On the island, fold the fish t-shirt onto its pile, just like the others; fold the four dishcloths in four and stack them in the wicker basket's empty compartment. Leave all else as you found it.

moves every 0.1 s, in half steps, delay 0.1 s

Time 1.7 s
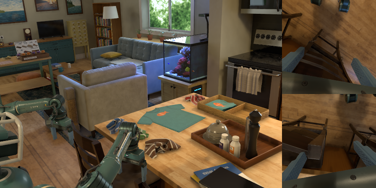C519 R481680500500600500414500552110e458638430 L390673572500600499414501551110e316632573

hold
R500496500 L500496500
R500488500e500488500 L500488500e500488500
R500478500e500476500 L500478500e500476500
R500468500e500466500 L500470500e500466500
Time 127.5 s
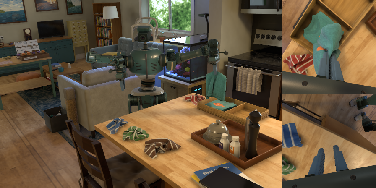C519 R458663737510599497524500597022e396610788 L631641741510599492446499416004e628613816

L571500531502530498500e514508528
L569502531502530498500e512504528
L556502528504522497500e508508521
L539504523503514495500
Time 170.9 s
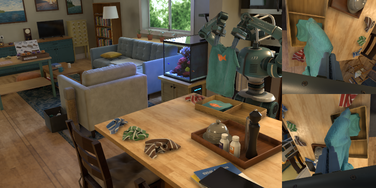C519 R628594760471590468573542554003e627578842 L651593728461590482427457446003e730578703

R500500500
B499497501
B499494502
B498491504
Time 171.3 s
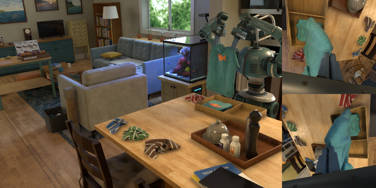C519 R628594761471590468573542554003e626578843 L651594728461590482427457446003e730578704

B497489505
B496486506
B496482507
B496479509
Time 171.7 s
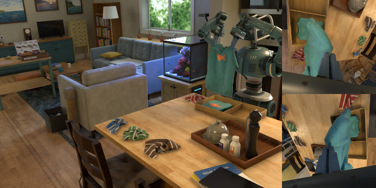C519 R627594764472590468572542555003e623578847 L651593732461590481428457445003e729578710

B495478510
B494476510
B494473511
B493470512
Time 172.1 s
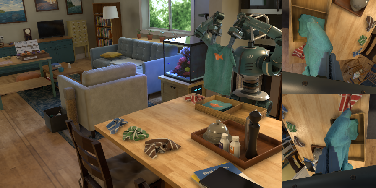C519 R624594771473590467570542557003e617578854 L649594740461590480430457443003e728578721

B493468513
B492467514
B492466515
B492464515
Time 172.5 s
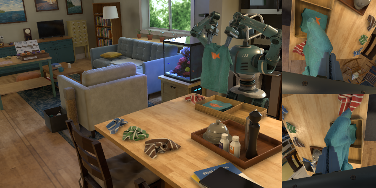C519 R619594781474590466568542560003e609578863 L645593750462590479432457440003e726578735

B492463515
B492462516
B491462516
B491462516
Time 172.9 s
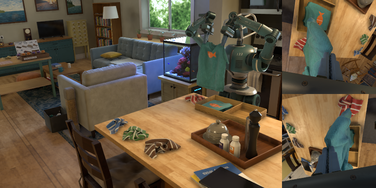C519 R614594791476590464565542563003e599578873 L641593762463590477435457437003e722578751

B491461516
B492461516
B492462516
L500500500 B491463516
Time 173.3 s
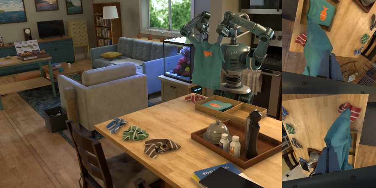C519 R607594802478590463562542566003e589578883 L636593774465590475439457434003e717578767

B491463516
B492464515
B492465514
B493467514
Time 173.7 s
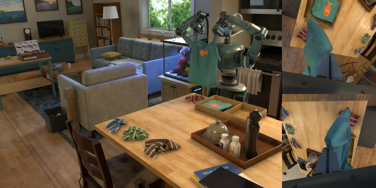C519 R601594812479590462558542569003e579578892 L631593786466590473442457431003e713578782

B493469514
B493471512
B494473511
B494475510
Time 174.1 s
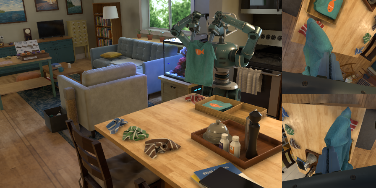C519 R595594819481590461556542572003e570578898 L627593795467590472445457429003e708578793

B495477510
B495480509
B496483507
B497486506
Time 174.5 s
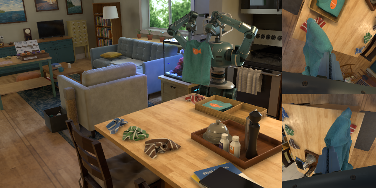C519 R591594825482590461553542573003e564578903 L623593801468590471447457427003e705578802

B497489505
B498491504
B499494502
hold
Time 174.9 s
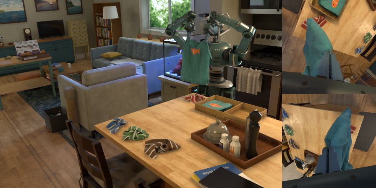C519 R589594827483590461552542574003e561578905 L621593804468590470448457426003e703578805

B500498501
B500496504
B501493507
B502489510
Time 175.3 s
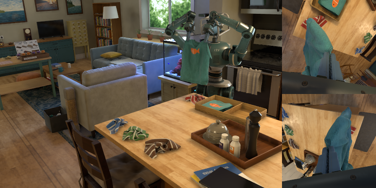C519 R589594827483590461552542574003e560578904 L621593804468590470448457426003e703578807

B502486514
B502483517
B503480520
B504476523
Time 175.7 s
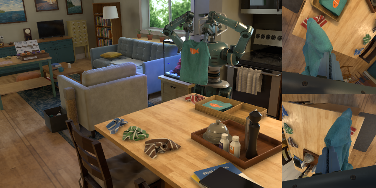C519 R586594827485590460548542577003e553578902 L620593805470590469452457423003e701578812

B504474525
B505472527
B505470530
B506468532
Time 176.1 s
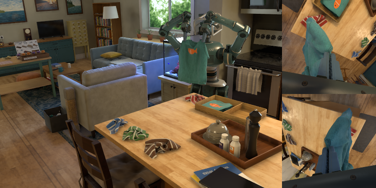C519 R581594826488590459542542580003e542578898 L616593807472590467458457420003e697578821

B506466533
B506464535
B506463536
B506463536
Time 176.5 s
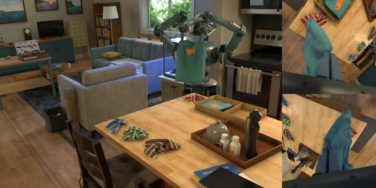C519 R575594824492590458533542584003e529578891 L612593809476590464467457416003e691578831

B507463537
B507463537
B507462537
B506462537
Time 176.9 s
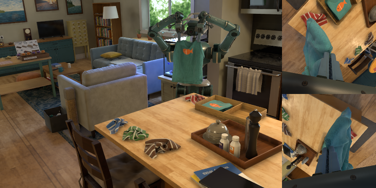C519 R570594821497590457524542588003e515578883 L608593810480590461477457413003e684578841

B506463536
B506464535
B506466534
B506468533
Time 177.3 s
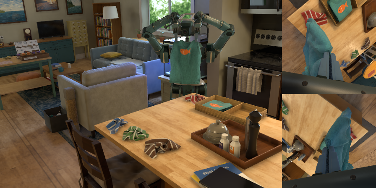C519 R564594818502590457514542590003e503578873 L603593811485590459486457411003e675578851

B506469531
B505471528
B504473526
B504476523
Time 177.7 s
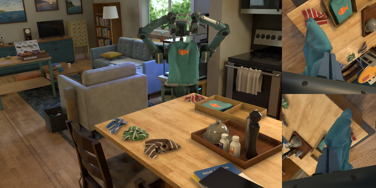C519 R560594814506590457505542590003e495578864 L599593812489590458495457410003e668578857

B503479521
B503482518
B502485515
B502489511
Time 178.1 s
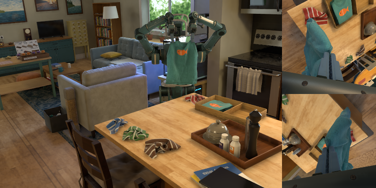C519 R557594812509590458500542591003e490578858 L597593812491590457500457410003e663578861

B501492508
B501495505
hold
B501498501
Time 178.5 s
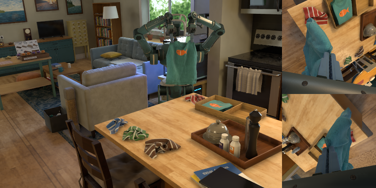C519 R556594811510590458498542591003e488578856 L596593812492590457502457410003e661578862

B501496502
B502494504
B503492505
B504489507
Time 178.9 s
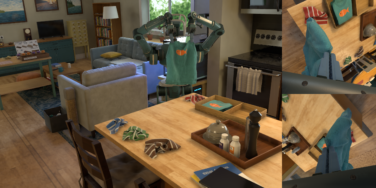C519 R555594810510590458497542591003e486578855 L595593811493590457503457410003e660578862

B505486508
B507484509
B507482511
B508480513
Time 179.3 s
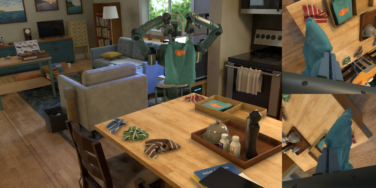C519 R552594807511590458495542590003e481578849 L592593809494590457505457410003e654578862

B509478514
B510476515
B510475516
B511473517
